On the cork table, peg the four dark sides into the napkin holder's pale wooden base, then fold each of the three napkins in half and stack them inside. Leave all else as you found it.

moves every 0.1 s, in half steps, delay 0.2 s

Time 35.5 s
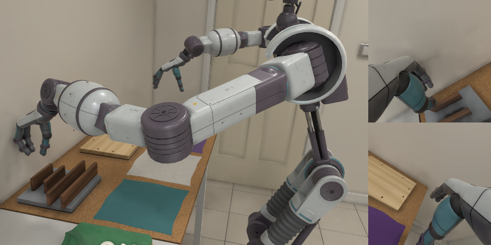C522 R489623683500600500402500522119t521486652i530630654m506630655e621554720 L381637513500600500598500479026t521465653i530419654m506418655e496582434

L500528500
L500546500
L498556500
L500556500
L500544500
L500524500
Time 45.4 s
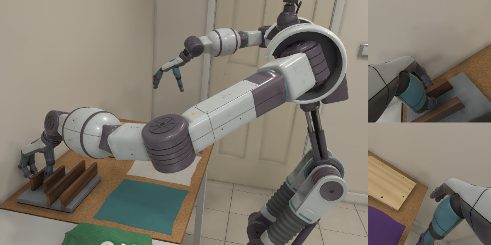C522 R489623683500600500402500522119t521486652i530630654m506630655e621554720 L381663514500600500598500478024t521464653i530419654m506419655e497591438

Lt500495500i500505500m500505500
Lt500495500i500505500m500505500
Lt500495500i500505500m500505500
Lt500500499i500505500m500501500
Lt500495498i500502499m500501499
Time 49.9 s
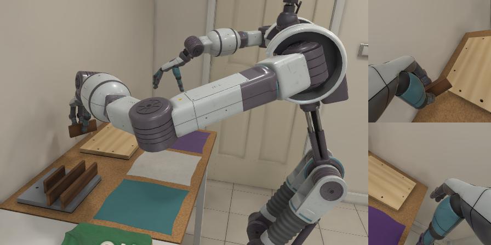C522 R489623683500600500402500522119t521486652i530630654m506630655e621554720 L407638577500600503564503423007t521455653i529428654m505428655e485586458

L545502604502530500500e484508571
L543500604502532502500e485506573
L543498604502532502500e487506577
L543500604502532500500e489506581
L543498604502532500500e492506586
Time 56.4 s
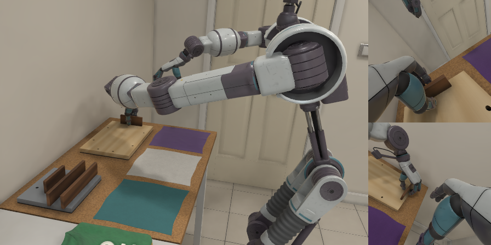C522 R489623683500600500402500522119t521486652i530630654m506630655e621554720 L441664664502600510476510403028t521466653i530418655m506418654e490592542

L500452500e482474482
L498428498e476462476
L499420492e474460472
L492426477500496500500e472464455
L486444457500490500500
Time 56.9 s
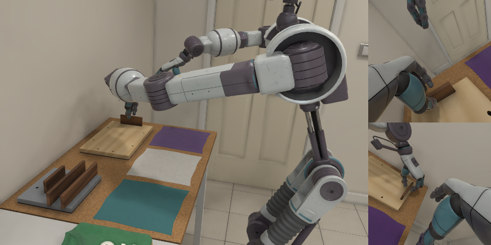C522 R489623683500600500402500522119t521486652i530630654m506630655e621554720 L441651664501600510476510403028t521466653i530418655m506418654e486585537

L478470432500480498500
L474486413498472496500
L471496403498470496500e474486385
L469496399500470498500e478480386
L467498397498470498500e486480388
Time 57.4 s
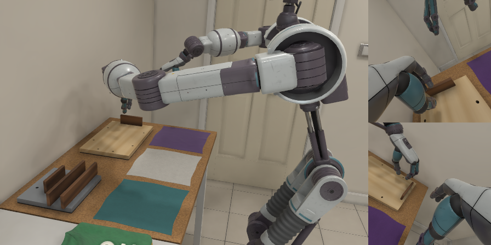C522 R488623683500600500402500522119t521486652i530630654m506630655e621554720 L435642646500600509495509400028t521466653i530418655m506418654e478580513

L467498397498470498500e491480395
L469498397498470498500e497478399
L469498397498468498500e501478402
L467496397498468498500e504478408
L469500397498470498500e508482412
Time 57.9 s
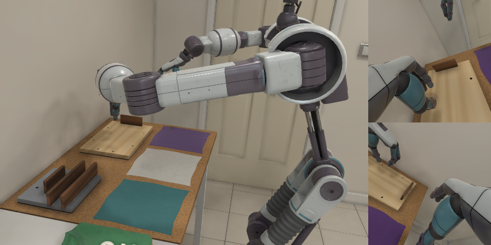C522 R489622683500600500402500522119t521486652i530630654m506630655e621554720 L427641618499600508524508403028t521466653i530418655m506418654e476574485

L467496397498470498500e512482417
L469498397496470498500e515484421
L467498397496470498500e517484423
L467496399498470498500e519486425
L467498397498470498500e523490428
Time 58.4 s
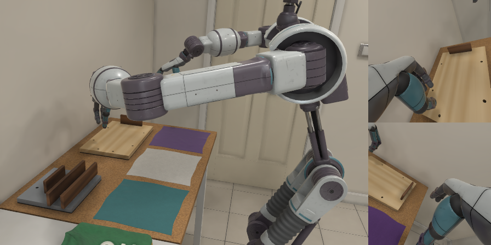C522 R489623683500600500402500522119t521486652i530630654m506630655e621554720 L418641591498600505550506414028t521466653i530418655m506418654e480570463

L469496397498468498500e524490432
L469496397496468498500e526488436
L469500397496470498500e525492440
L467498399498470500500e525492444
L467500399498470500500e527492446
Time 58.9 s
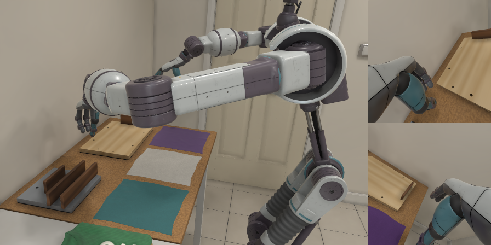C522 R489623683500600500402500522119t521486652i530630654m506630655e621554720 L410640564499600504572503431028t521466653i530418655m506418654e486567445

L467496397496470500500e527492450
L467496397496468498500e526492454
L469498397496468498500e526494456
L467498399498470500500e524492460
L469500403498468500500
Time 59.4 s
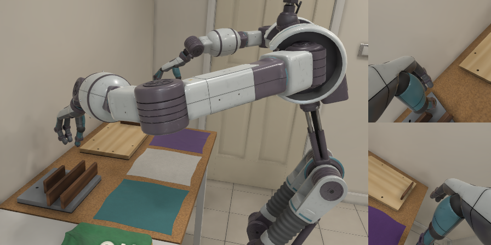C522 R489623683500600500402500522119t521486652i530630654m506630655e621554720 L402639536499600502589501454028t521466653i530418655m506418654e493565432

L470502409496468498500
L475518423496476498500
L481538440498484500500
L491550465e507514495
L495546486e500514504
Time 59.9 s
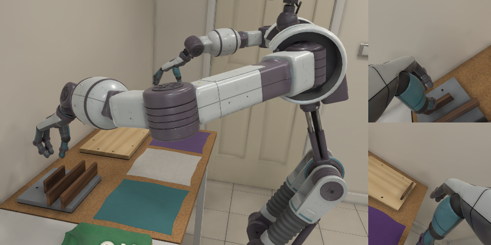C522 R489623683500600500402500522119t521486652i530630654m506630655e621554720 L395643514501600501597500476028t521466653i530418655m506418654e498566425

L498530498e497508506
L500512500
hold
hold
hold
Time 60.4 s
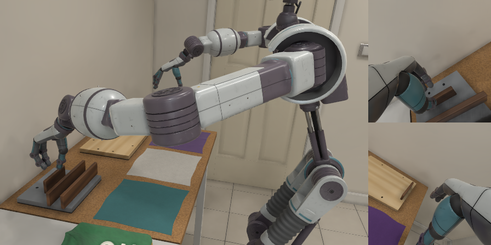C522 R489623683500600500402500522119t521486652i530630654m506630655e621554720 L394650512500600500597500477028t521466653i530418655m506418654e499568425

hold
L498516500500498500500
L498532498
L498544498
L498544498
L500544498
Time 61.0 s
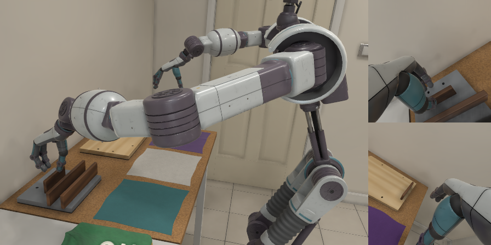C522 R489623683500600500402500522119t521486652i530630654m506630655e621554720 L394654512500600500598500478028t521466653i530418655m506418654e498571426

L500538498
L500524500
hold
hold
hold
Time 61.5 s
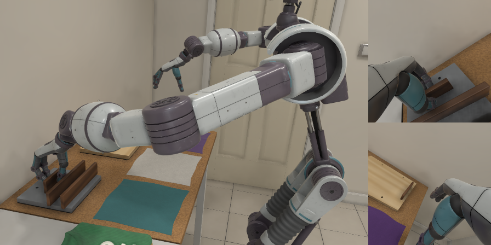C522 R489623683500600500402500522119t521486652i530630654m506630655e621554720 L394663512500600500598500478028t521466653i530418655m506418654e498574428

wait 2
Lt500495500i500505500m500503501
Lt500494500i500507500m500504501
Lt500494500i500507500m500505500
Lt500495500i500507500m500506500
Lt500495500i500507500m500506500
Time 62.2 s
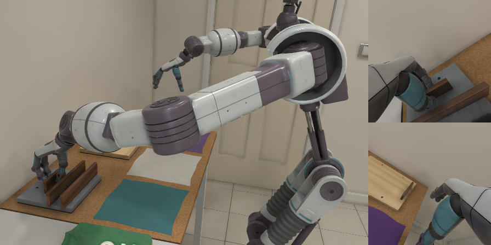C522 R489623683500600500402500522119t521486652i530630654m506630655e621554720 L394663512500600500598500478017t521461653i530424655m506422655e498575428

Lt500495500i500507500m500506500
Lt500500499i500503499m500506499
Lm500506500
Lt501494498i500506498m500501499
Lt501486497i499509498m500501499
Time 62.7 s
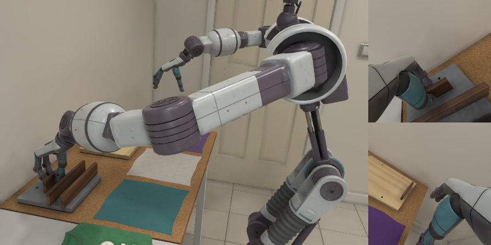C522 R489623683500600500402500522119t521486652i530630654m506630655e621554720 L394663512500600500598500478009t521460653i530430655m506430655e498575428

Lt502480495i499512497m500503498
Lt502480494i499513495m500505497
hold
hold
hold
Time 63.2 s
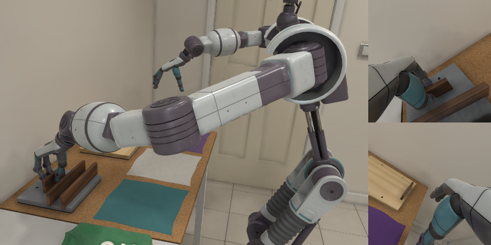C522 R489623683500600500402500522119t521486652i530630654m506630655e621554720 L394663512500600500598500478007t521457653i530431655m505429654e498575428

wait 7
L500492500
L500476500e498484496
L500458500e499476494
L500446498e501474490
L502432500e503470488
L502412504e501462488
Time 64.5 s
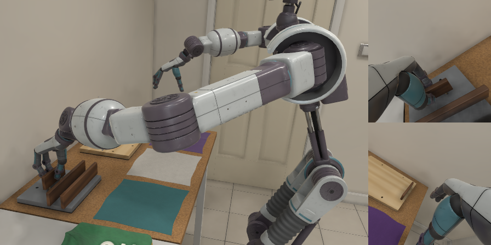C522 R488623683500600500402500522119t521486652i530630654m506630655e621554720 L394657512500600500598500478007t521457653i530431655m505429654e498571426

L503410514500506500500
L512440527500516500500
L518470542502526500500
L521488552502534500500
L523498556502538500500
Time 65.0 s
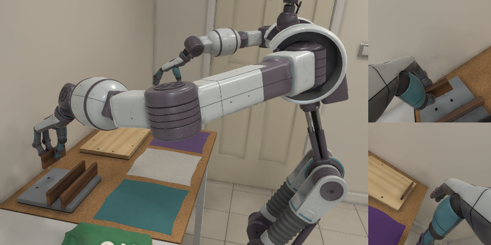C522 R489623683500600500402500522119t521486652i530630654m506630655e621554720 L395639516499600500596501471007t521457653i530431655m505429654e499564424

L525500558504538500500e491498513
L527502561504538500500e489498515
L525500560504538500500
L527504561502538500500
L525498560504536500500
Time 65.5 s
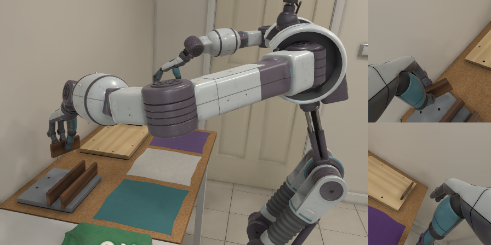C522 R489623683500600500402500522119t521486652i530630654m506630655e621554720 L402638531499600502580502440007t520457653i530431655m505429654e496564428

L526500563504536500500
L525502560504538500500
L525500560504538500500e481510532
L525500560504538500500e481510534
L525500560502538502500
